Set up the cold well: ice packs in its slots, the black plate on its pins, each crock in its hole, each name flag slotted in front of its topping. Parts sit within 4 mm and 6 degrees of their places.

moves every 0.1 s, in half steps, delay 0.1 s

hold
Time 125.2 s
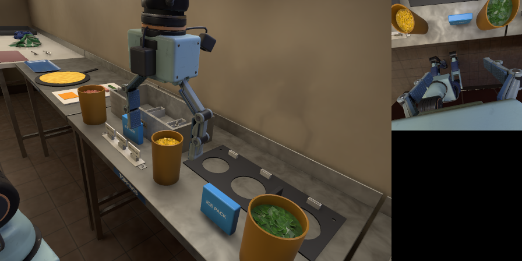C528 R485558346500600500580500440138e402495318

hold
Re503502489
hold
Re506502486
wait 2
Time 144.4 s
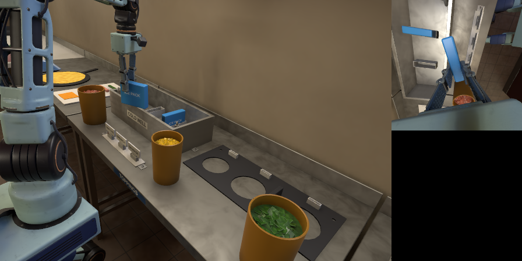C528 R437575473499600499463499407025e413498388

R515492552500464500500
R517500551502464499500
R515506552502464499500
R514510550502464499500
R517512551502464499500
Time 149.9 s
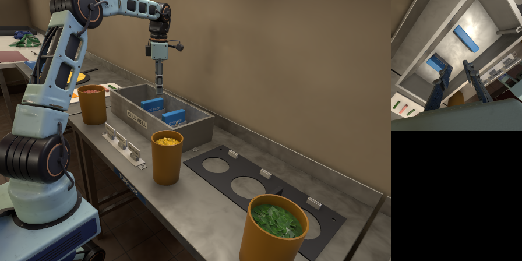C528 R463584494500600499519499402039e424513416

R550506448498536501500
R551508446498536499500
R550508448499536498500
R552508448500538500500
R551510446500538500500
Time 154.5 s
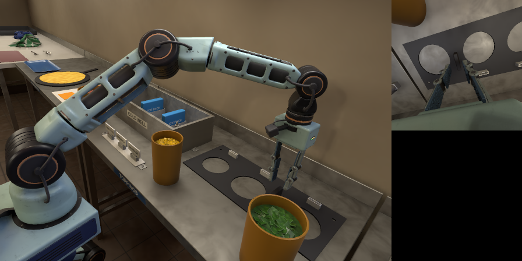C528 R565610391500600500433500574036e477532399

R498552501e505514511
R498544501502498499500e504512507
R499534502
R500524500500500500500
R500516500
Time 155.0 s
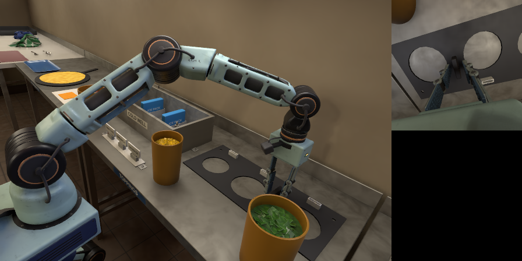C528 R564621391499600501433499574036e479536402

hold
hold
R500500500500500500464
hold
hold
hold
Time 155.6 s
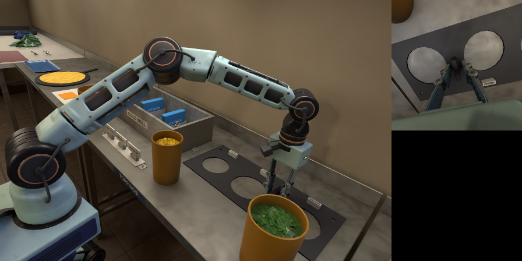C528 R564623391499600500433499574028e479537402

hold
hold
hold
hold
R500474500
R500446500
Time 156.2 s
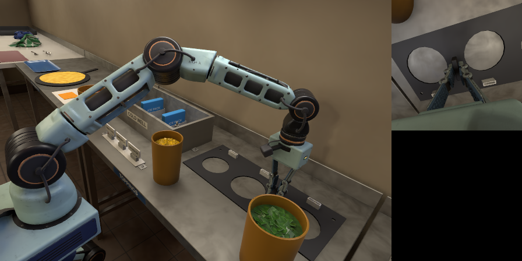C528 R564623391499600500433499574014e479537402

R500412500
R500392500
R501386498
R498386501
R493392506502494499500
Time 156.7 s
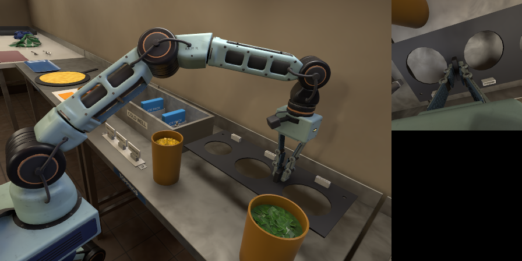C528 R564600391499600499433500574014e477531398

R485398515502484499500
R475422528502474501500
R464448541501466502500
R458470549501462502500
R452484551501462502500
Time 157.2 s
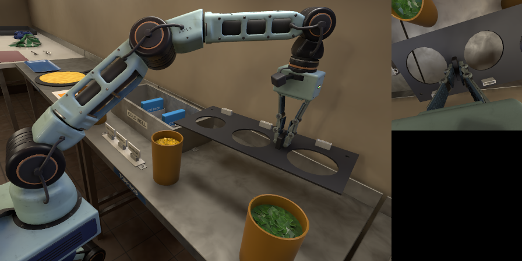C528 R558576398500600499417501556014e470523397

R452494551503464503500
R449498554503464503500
R451500553501464504500e456480521
R451500553501464504500
R453500553501464504500
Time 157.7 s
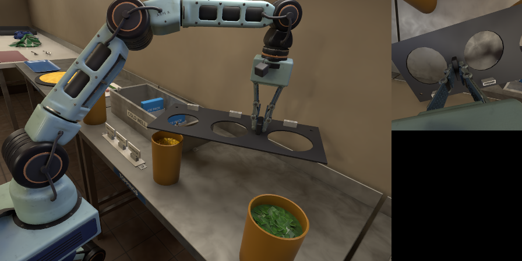C528 R546576411500600499404500527014e459517401

R450500552501462504500
R451498553501462502500
R451500553501464504500
R452500551501464504500
R452500551501464504500
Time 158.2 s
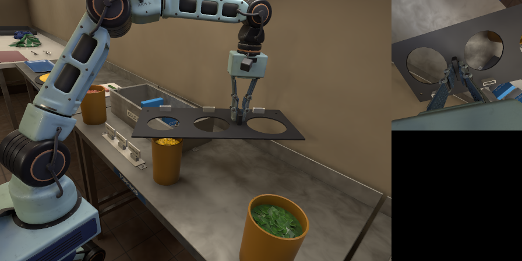C528 R531577427500600499401500487014e446510403

R451498553501464504500
R451498553499464502500
R450500552499464504500
R451500553499464504500
R453500553501462504500
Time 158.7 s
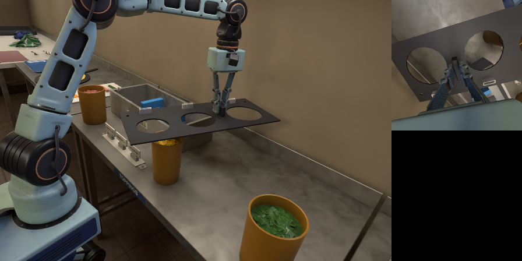C528 R518577441500600498412499453014e438508403

R453500553501464504500
R452498551499464504500
R452500551499464504500
R451500553499462502500
R452500551499464502500
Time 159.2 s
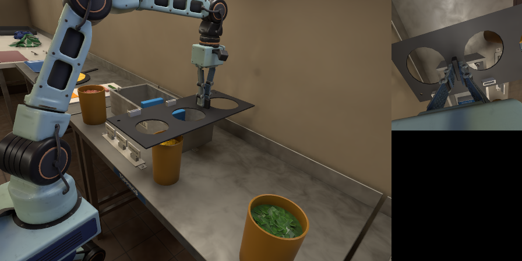C528 R506578454499600498432498427014e435507404

R450498552499464502500
R451500553499464502500
R453500553501464502500
R453500553501462502500
R452498551499462502500
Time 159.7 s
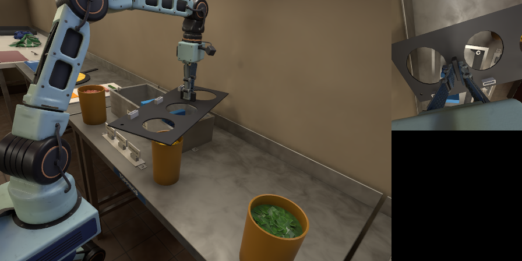C528 R491579470500600498466498406014e430508408

R452500551498464501500
R453502553498464501500
R451498553499464502500e486518525
R451498553499464502500
R452500551498464501500
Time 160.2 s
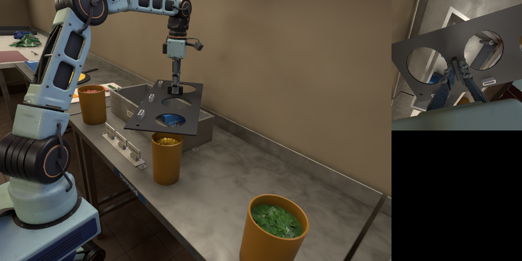C528 R479579483500600498498498400014e428511413

R454500550498462501500
R450500552498462501500
R452500551500464500500
R453500553500464500500
R454502550498464501500
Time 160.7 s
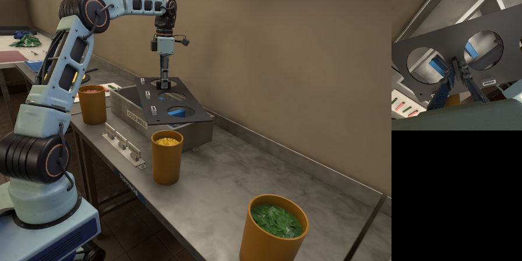C528 R466580498500600498534498406014e426516420

R452506551498464501500
R454512550498464501500
R459516545500468500500
R473518529500480500500
R485514513500490500500
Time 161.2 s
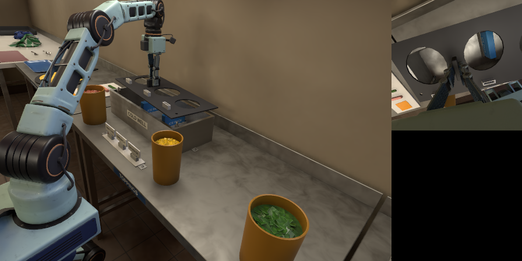C528 R453583512501600498564498423014e426526430

R497508503498496501500
hold
hold
R499496498499500496500
hold
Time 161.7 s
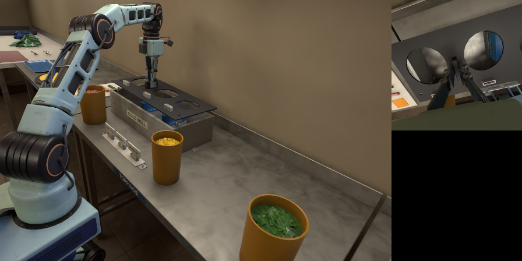C528 R451586514500600498568499427014e426527431

hold
hold
R501498498498498499500
R499498498
R496502495
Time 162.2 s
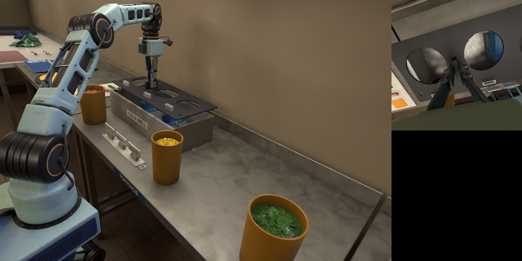C528 R452586513501600498569498428014e425527431

R490506488
R490510486
R490512488497500497500
R494514493
R497514497
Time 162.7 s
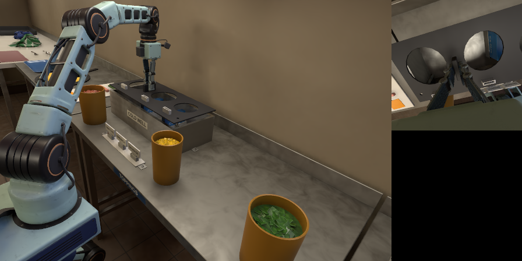C528 R449589511502600498569497428014e423523428

R501516498
R502516499
R502514501
R502510501
hold
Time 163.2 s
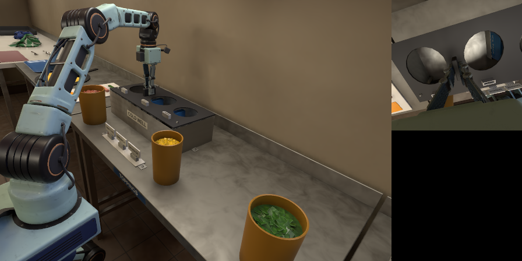C528 R450594511501600497569497427014e423524429

hold
R502500501
hold
R500498500
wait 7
R500498500498500499514
R500500500500500500500
hold
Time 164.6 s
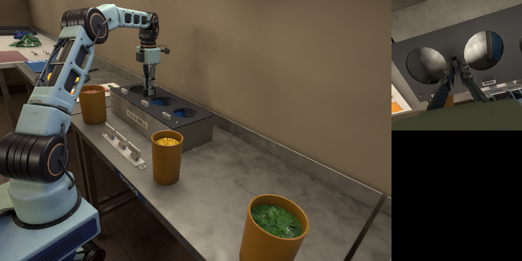C528 R450594512501600498569498427021e423523428

hold
hold
R500486500
R502464499500500500507
R506438490500504500500
